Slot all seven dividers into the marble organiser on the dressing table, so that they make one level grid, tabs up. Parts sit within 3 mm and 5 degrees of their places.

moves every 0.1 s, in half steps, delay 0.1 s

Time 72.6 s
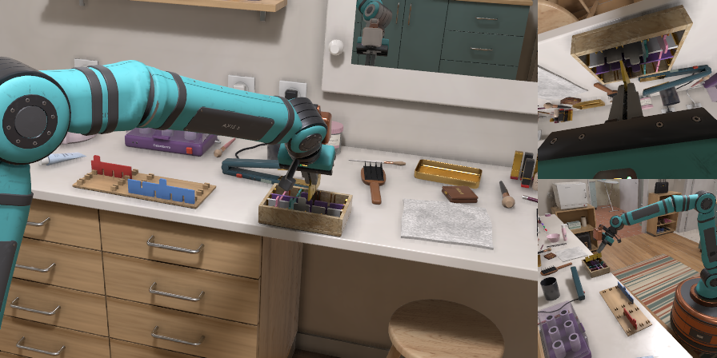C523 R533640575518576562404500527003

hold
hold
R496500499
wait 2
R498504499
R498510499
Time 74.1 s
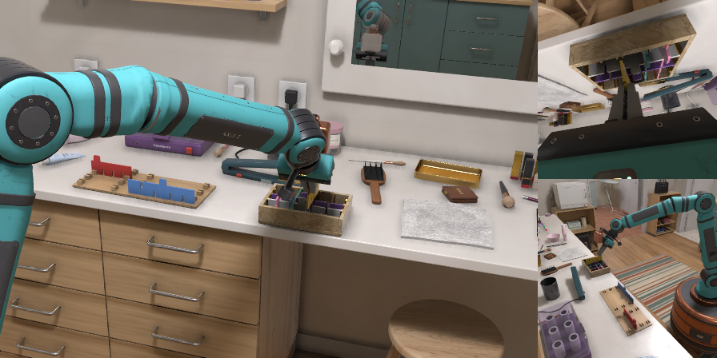C523 R533645575517576563404499527003

R499504502
R498506501
R498510499
R498514499
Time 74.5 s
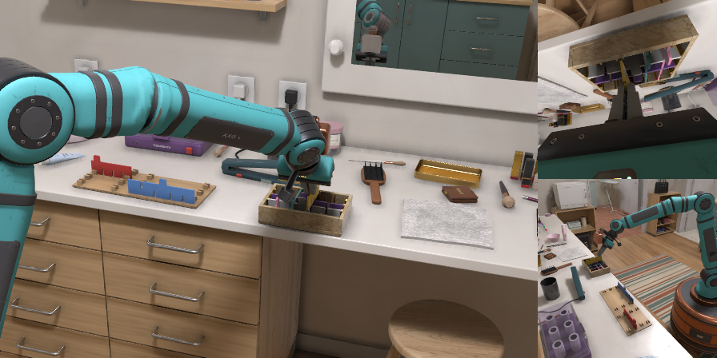C523 R533646575517576563404499527003

hold
hold
hold
hold
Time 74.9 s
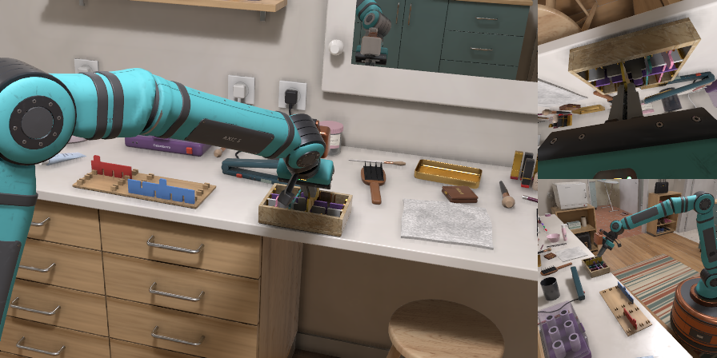C523 R533648575517576563404500527003

R498506499504500499500
R497514497508500498500
R497522497510500497500
R496528495510500497500
R497530497
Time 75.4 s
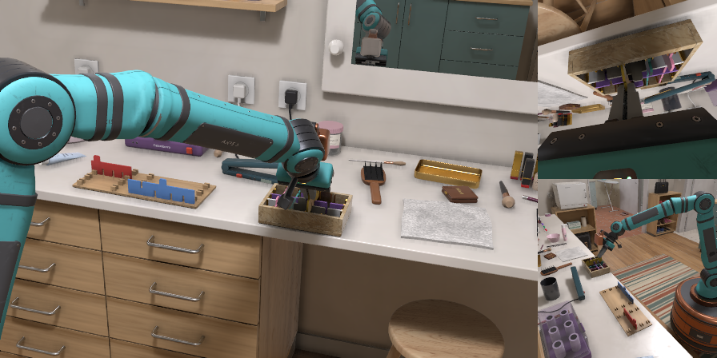C523 R533650575518573565404500527003

R497530497
R498526499
R498520501
R498512501
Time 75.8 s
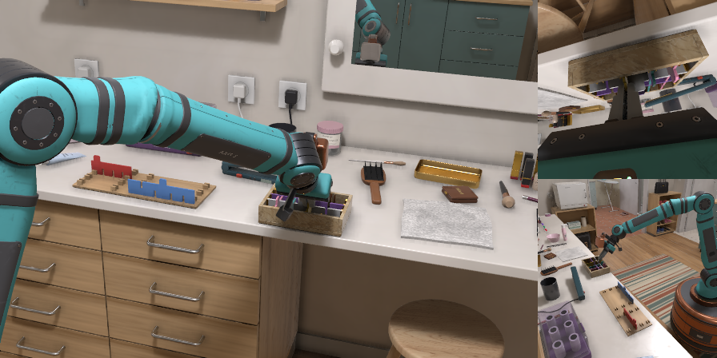C523 R533655574519572567404500527003

R498506499500500500511
hold
hold
hold
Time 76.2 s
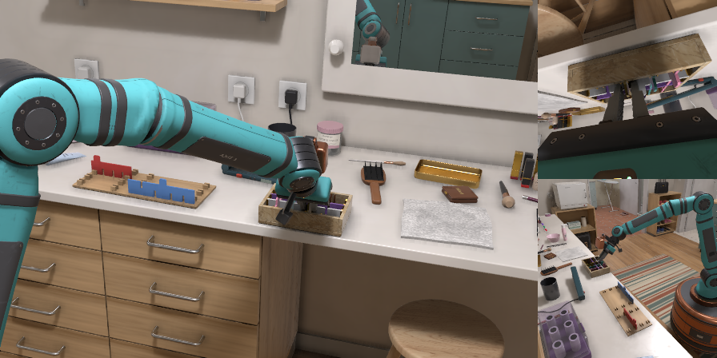C523 R533656574519572567404500527014

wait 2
R498490501
R496478501
R494458502502496499500
R488444501502490499500
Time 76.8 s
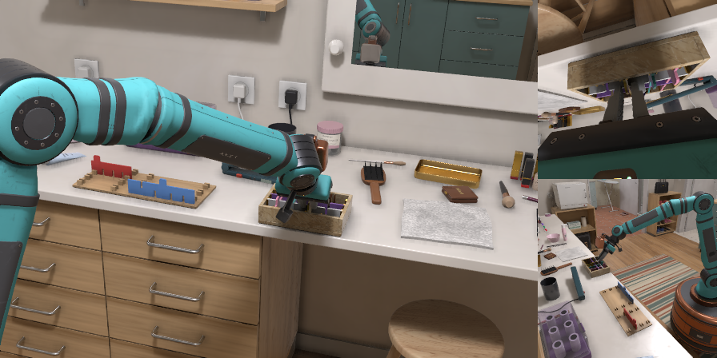C523 R532654574519572567404500527014

R477442506502476499500
R461454510500464500500
R444472517500454500500
R431486521500450500500
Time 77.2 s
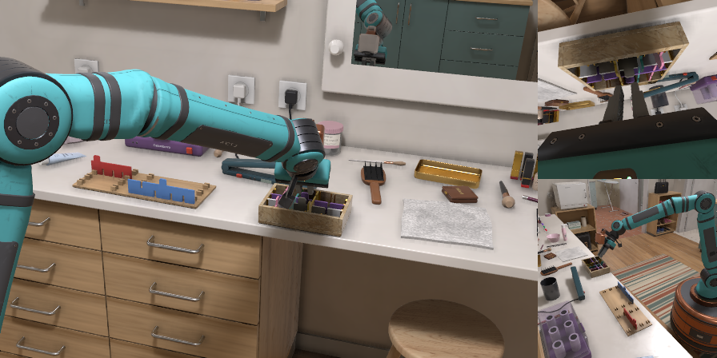C523 R529646576510572569401500515014

R412496524500446500500
R399498528500446500500
R381500535500446502500
R367500540500446502500
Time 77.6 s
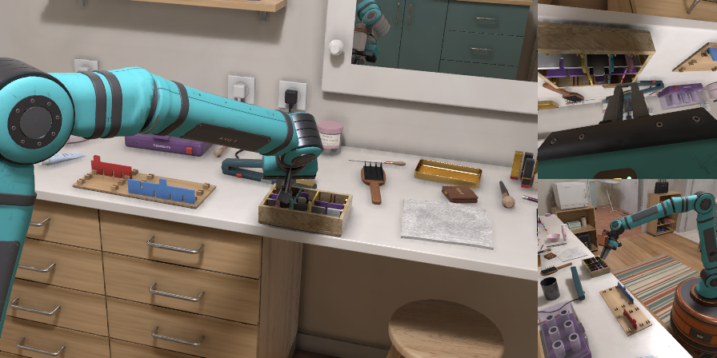C523 R513645580488572568402500482014

R356500543500446502500
R348500546500446500500
R344500544500446500500
R343502545502446501500
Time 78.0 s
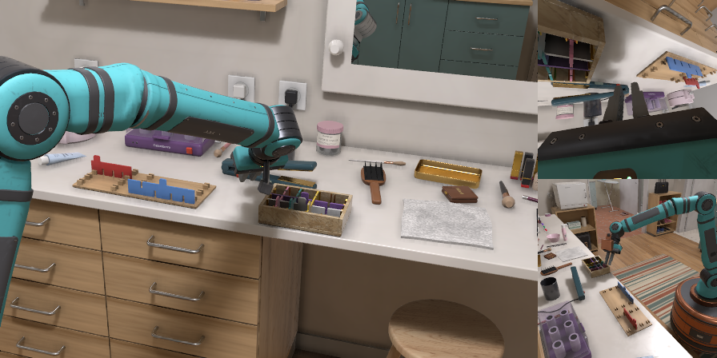C523 R490645588469572562411500455014

R346502543502446501500
R351502541501446503500
R363500538499446502500
R374500533499446502500
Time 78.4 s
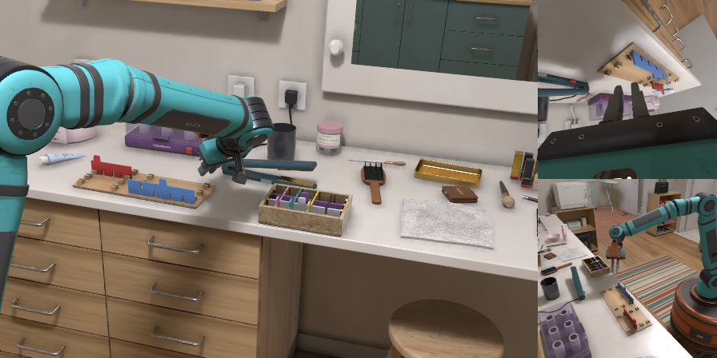C523 R467645594452572550428500431014

R390500528500446500500
R404500522501446501500
R421502516501448502500
R439502509501450502500
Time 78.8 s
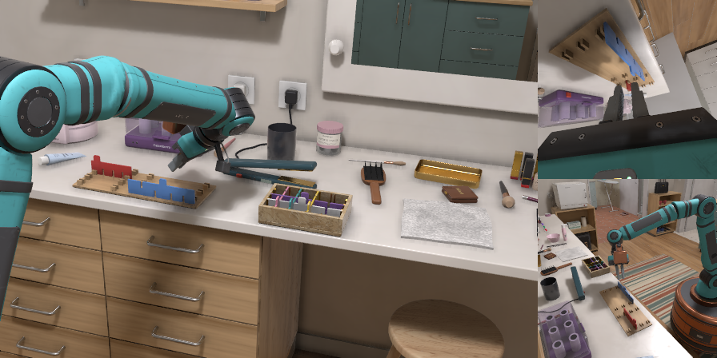C523 R451645598439572534451500413014

R456506504500458500500
R472508502498468501500
R483510500498480501500
hold
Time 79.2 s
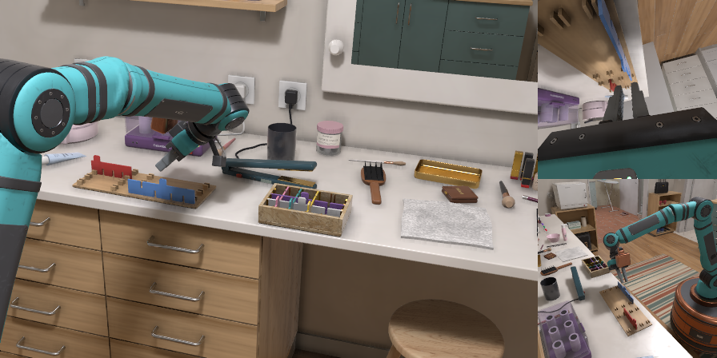C523 R445645599434572522468500405014

R497506499
hold
hold
hold
hold
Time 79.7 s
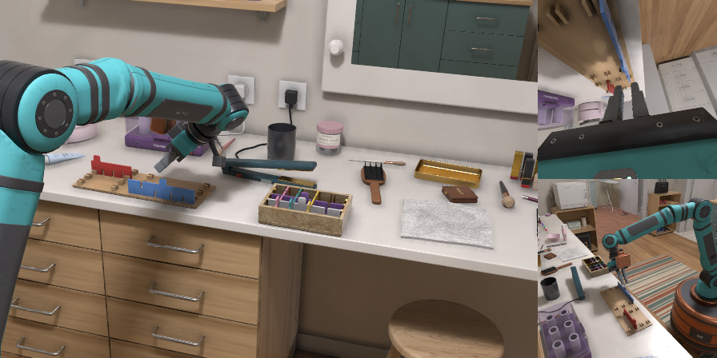C523 R445646599433572520471500404014

R501500498
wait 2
R499506498
R499514498
R501526498
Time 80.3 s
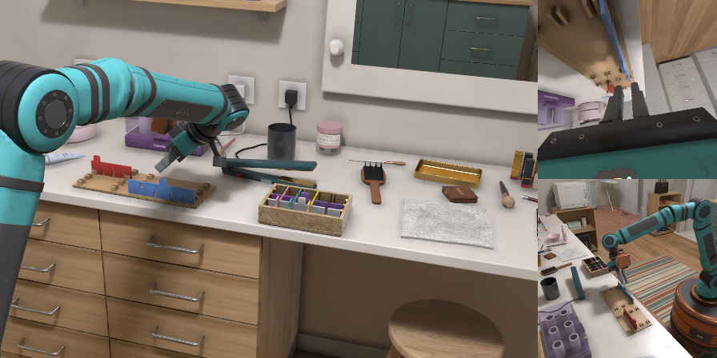C523 R445646599433572520471500404014

R501534498
R501538498
R499536498502500499500
R499532498
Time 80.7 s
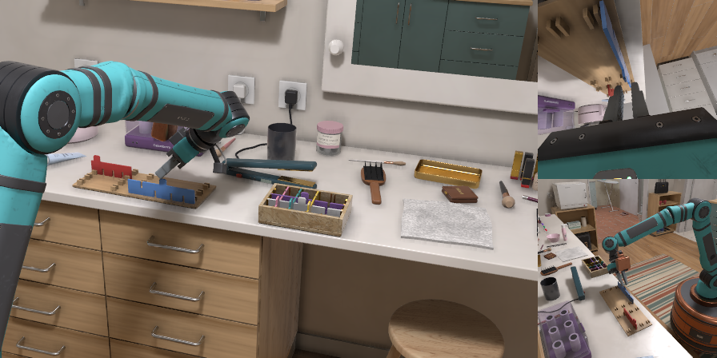C523 R445652599433572520471500404014

R499526498
R499518498
hold
R499504498
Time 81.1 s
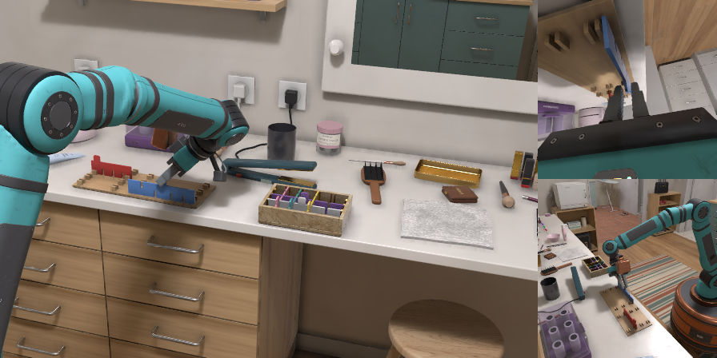C523 R445655599433572520471500404014

hold
R499502498500500500486
hold
hold
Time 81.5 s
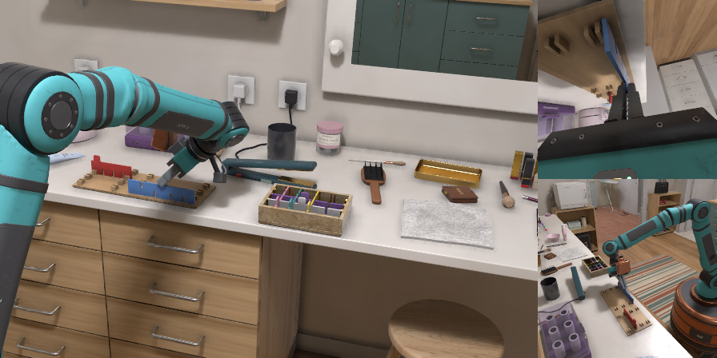C523 R445656599433572520471500404003

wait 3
R499490498
R499476498
R499448498
R499428498
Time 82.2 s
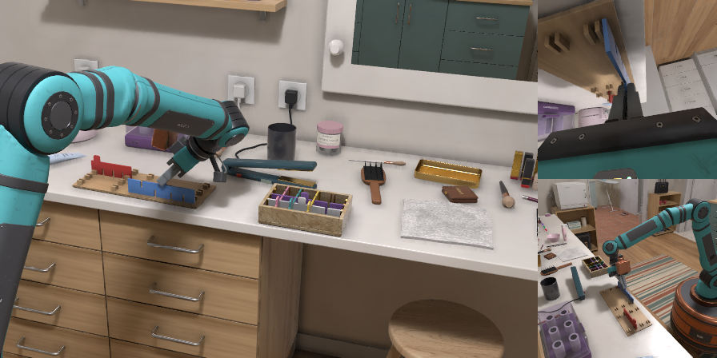C523 R445654599433572520471500404003

R500416500500504500500
R502418499500508500500
R507436502500518500500
R511460503500526500500
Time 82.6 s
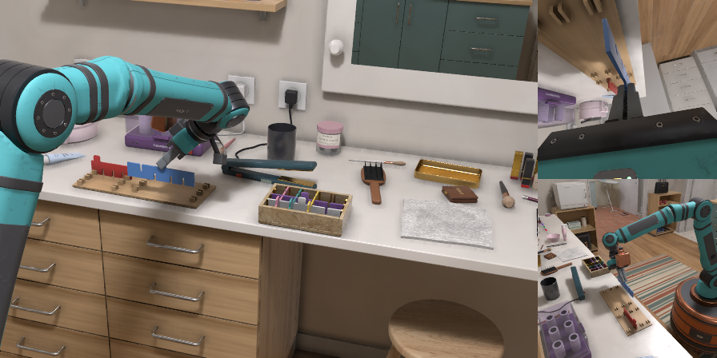C523 R446641599434572522469500405003

R518480502500538500500
R523492504500546500500
R528498505502550499500
R534500505502552499500
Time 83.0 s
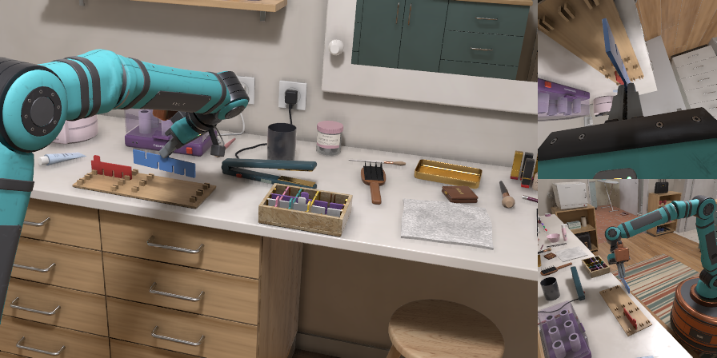C523 R448638600439572534450499413003

R540500504501552497500
R546500502499554498500
R551500502499554498500
R554500501500554500500
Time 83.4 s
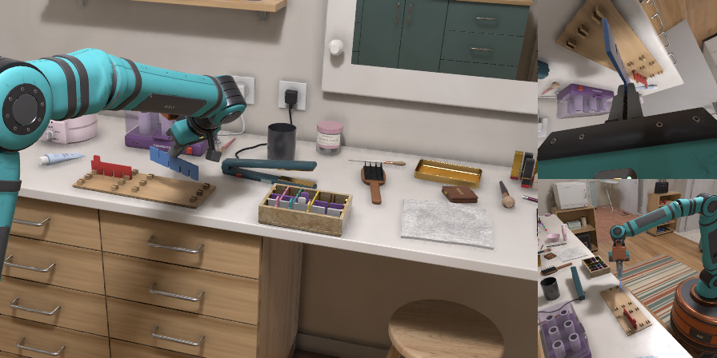C523 R455638601452572550428500431003

R558502501501554499500
R561500499501554498500
R565500499499554497500
R565500497498554499500
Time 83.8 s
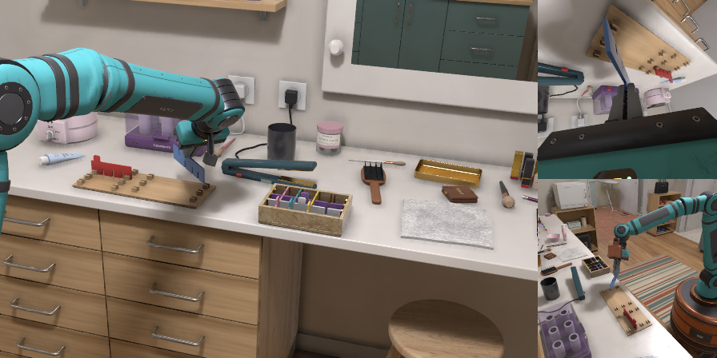C523 R464638601469572562411500455003

R567500498498552499500
R565500497501552498500
R566502496501552498500
R566500496500554498500
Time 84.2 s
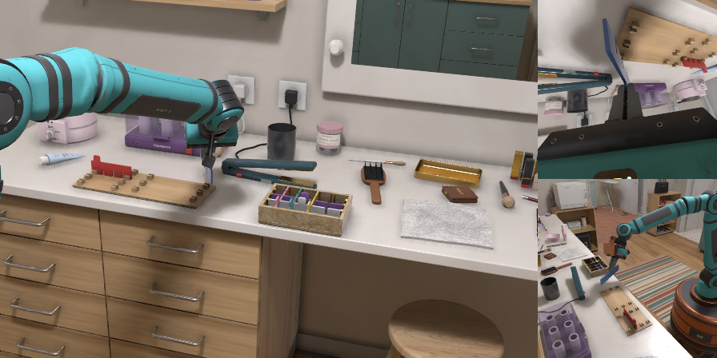C523 R475638601488573568402499482003

R565500495500554500500
R567500494500554498500
R566500493500554498500
R566498493498554498500
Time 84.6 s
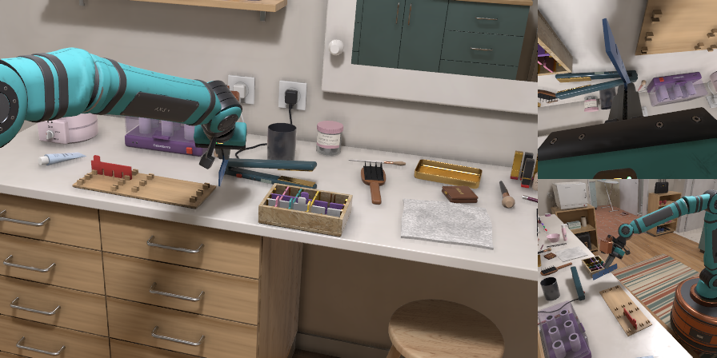C523 R485638601508573568401499512003

R566498494498554498500
R564498493500554500500
R565500492499554498500
R565500489500554500500
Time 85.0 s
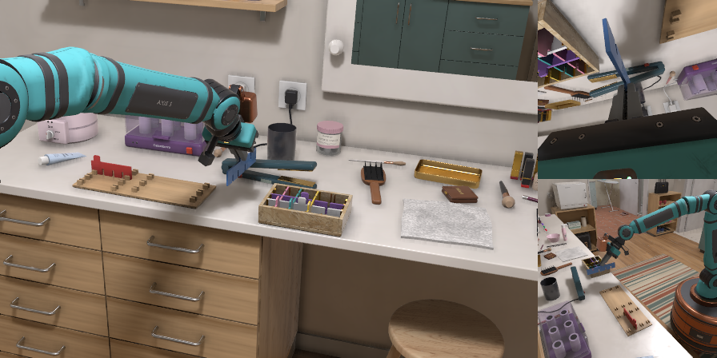C523 R496638600527573562408499540003

R564502489499552498500
R564502491499552498500
R564500491499554498500
R563498489499554498500
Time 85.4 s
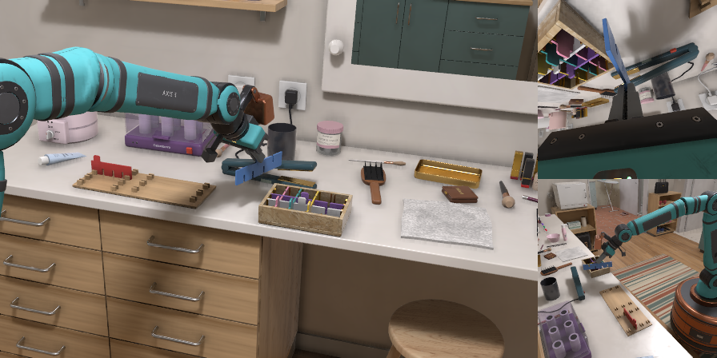C523 R505638598542573554421499562003

R564500488500554500500
R562500487500554500500
R561500485500554500500
R561500486498554499500
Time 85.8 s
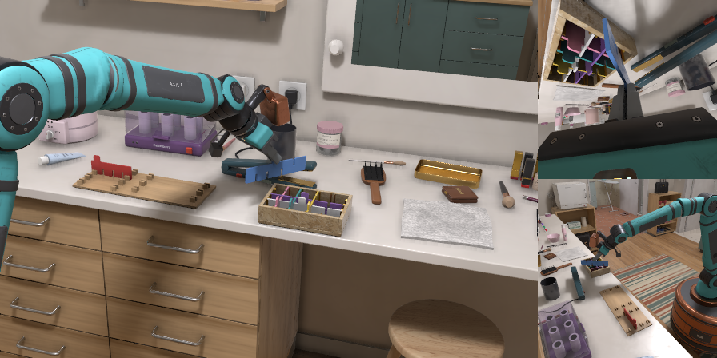C523 R516638597556574537446499584003

R558500485498554499500
R554500487498554499500
R547500487500554500500
R542500488500554500500
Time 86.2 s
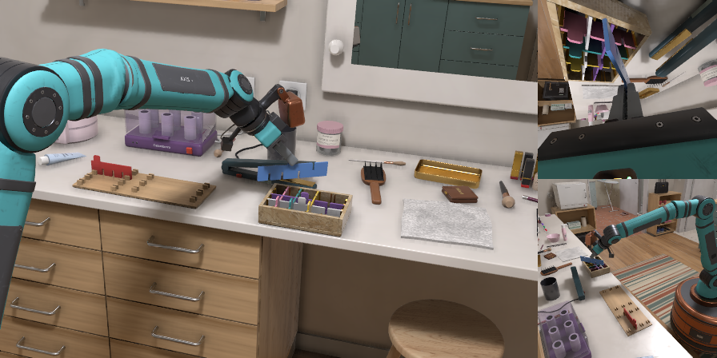C523 R524638595564574521469500595003

R536500486500554500500
R531502487498554500500
R525502488500552500500
R520504488500548500500
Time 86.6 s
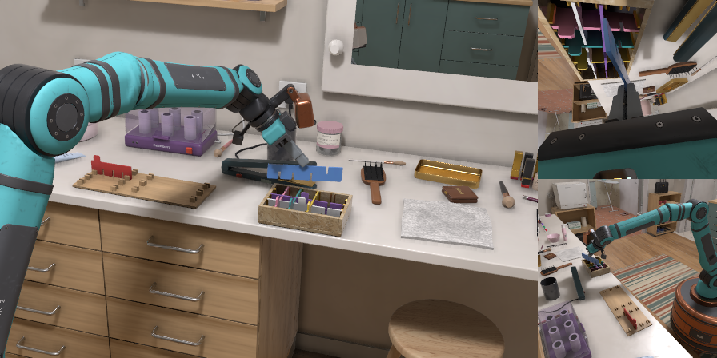C523 R531638593567574502498500600003

R513508489500542500500
R509514491498532500500
R505516495498522500500
R503516497
